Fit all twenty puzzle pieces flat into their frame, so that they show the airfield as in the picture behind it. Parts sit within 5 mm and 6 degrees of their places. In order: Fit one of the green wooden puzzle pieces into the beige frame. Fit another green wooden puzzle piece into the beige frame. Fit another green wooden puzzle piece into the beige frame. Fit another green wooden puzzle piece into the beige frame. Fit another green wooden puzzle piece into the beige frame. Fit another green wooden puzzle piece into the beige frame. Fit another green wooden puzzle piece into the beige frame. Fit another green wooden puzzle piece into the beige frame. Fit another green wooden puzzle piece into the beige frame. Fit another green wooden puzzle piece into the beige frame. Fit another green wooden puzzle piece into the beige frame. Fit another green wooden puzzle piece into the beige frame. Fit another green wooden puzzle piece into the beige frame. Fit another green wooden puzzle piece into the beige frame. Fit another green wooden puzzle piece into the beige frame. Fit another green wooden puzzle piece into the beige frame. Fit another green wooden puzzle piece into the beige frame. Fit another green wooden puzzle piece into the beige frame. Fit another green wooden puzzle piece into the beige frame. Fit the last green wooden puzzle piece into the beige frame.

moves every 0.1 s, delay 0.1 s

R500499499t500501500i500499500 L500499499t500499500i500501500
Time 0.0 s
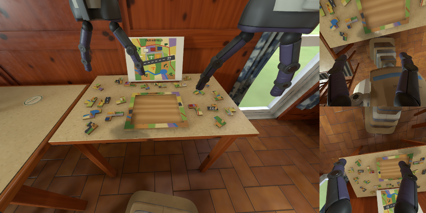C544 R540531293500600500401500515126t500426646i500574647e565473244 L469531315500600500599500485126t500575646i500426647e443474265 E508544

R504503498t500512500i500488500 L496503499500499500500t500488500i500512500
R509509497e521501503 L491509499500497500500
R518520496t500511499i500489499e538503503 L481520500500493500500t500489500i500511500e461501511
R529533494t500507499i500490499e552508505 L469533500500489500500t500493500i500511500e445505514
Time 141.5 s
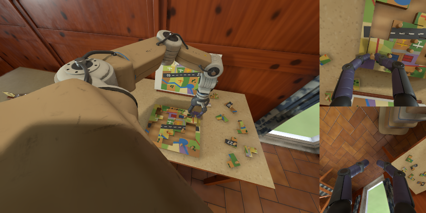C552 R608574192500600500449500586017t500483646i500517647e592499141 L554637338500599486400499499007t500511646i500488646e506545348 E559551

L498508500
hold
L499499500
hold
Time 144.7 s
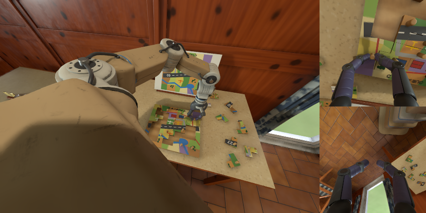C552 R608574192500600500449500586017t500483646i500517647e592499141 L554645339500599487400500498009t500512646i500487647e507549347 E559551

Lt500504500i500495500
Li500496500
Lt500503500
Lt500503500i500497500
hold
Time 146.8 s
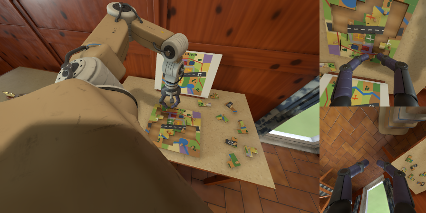C552 R608573192500600500449500586017t500483646i500517647e593498141 L511616341501600499400501498018t500517646i500483646e465528361 E559551

L492498500
hold
hold
hold
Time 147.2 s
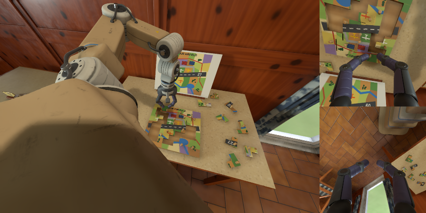C552 R608573192500600500449500586017t500483646i500517647e592498141 L509616341500600500400500498018t500517646i500483646e463528361 E559551

B500500501
B500499505
B500498512
B500498519
B500497525
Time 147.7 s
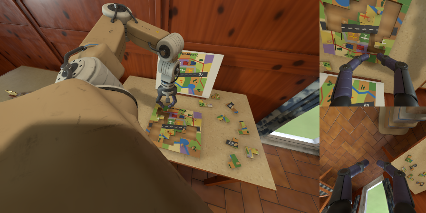C552 R608573192500600500449500586017t500483646i500517647e593498142 L509616341500600500400500498018t500517646i500483646e462528361 E559551

B500496531
B500495537
B500494543
B500493550
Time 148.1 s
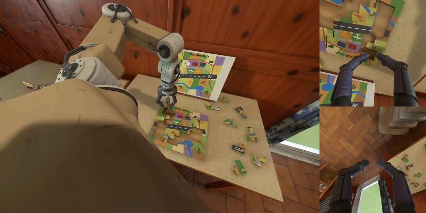C552 R608573192500600500449500586017t500483646i500517647e594498143 L509616341500600500400500498018t500517646i500483646e461528360 E559551

B500492555
B500492558
B500491562
B501490569
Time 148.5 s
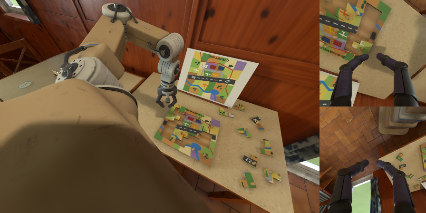C552 R608573192500600500449500586017t500483646i500517647e595498143 L509616341500600500400500498018t500517646i500483646e460528360 E559551

B501491571
B500490575
B500489579
B500489579
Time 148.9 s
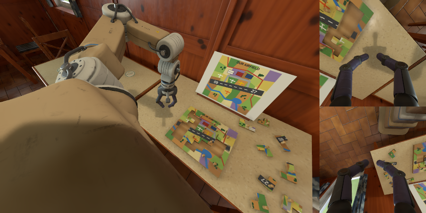C552 R608573192500600500449500586017t500483646i500517647e595498143 L508616341500600500400500498018t500517646i500483646e460528359 E559551

B501489582
B501489583
B500489584
L499499499 B500488585
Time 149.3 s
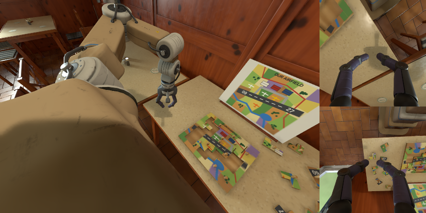C552 R608573192500600500449500586017t500483646i500517647e595498144 L509616341500600500400500498018t500517646i500483646e459528359 E559551

B501488585
B501488585
B500489582
B500489582
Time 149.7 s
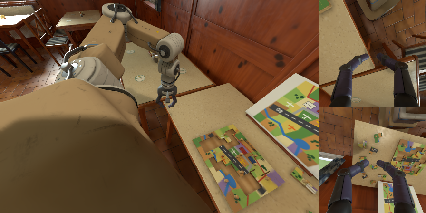C552 R608573192500600500449500586017t500483646i500517647e595498144 L509616341500600500400500498018t500517646i500483646e459528359 E559551

B500489579
B500490575
B501490572
B501490569
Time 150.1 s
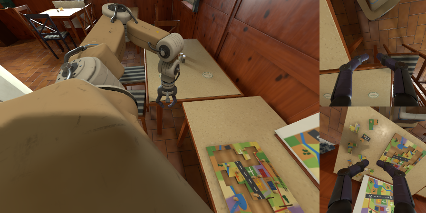C552 R608573192500600500449500586017t500483646i500517647e595498144 L509616341500600500400500498018t500517646i500483646e460528360 E559551

B500491566
B500492561
B500493556
B500493551
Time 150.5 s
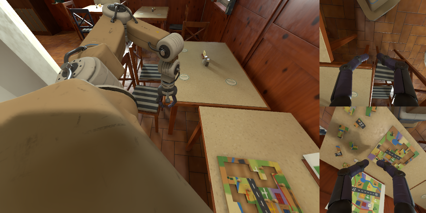C552 R608573192500600500449500586017t500483646i500517647e592498141 L509616341500600500400500498018t500517646i500483646e463528361 E559551

B500493545
B500494541
B500496535
B500496528
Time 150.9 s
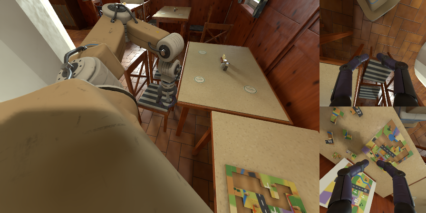C552 R608573192500600500449500586017t500483646i500517647e593498142 L509616341500600500400500498018t500517646i500483646e462528361 E559551

B500497523
B500498516
B500499509
hold
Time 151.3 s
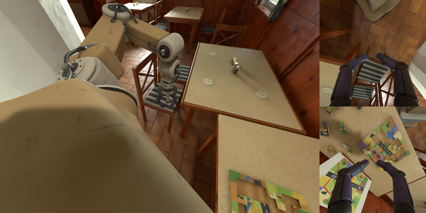C552 R608573192500600500449500586017t500483646i500517647e593498141 L509616341500600500400500498018t500517646i500483646e463528361 E559551

hold
hold
E492500
E474500
